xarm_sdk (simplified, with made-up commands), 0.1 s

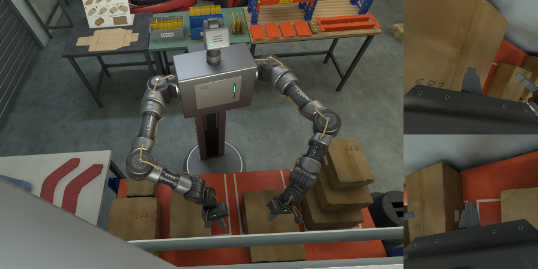R 647 -107 169, 47 28 -84, -1 -95 -32, 0. L 664 111 181, 19 -40 -90, -6 -92 40, 0. Base. Camera 875 -187 1318, -54 6 -84, 21 98 -6
right.set_servo_cartesian([647.1, -106.7, 169.1, -159.0, -26.2, -10.2])
right.set_gripper_position(0)
left.set_servo_cartesian([663.8, 111.3, 181.2, 156.1, -11.4, 1.2])
left.set_gripper_position(0)
base.move(0.0, 0.0, 0.0)

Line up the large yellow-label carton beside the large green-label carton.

right.set_servo_cartesian([647.8, -103.7, 168.3, -159.1, -26.2, -10.1])
left.set_servo_cartesian([665.2, 115.8, 180.4, 156.4, -11.1, 0.9])
base.move(0.1, 0.0, 0.0)
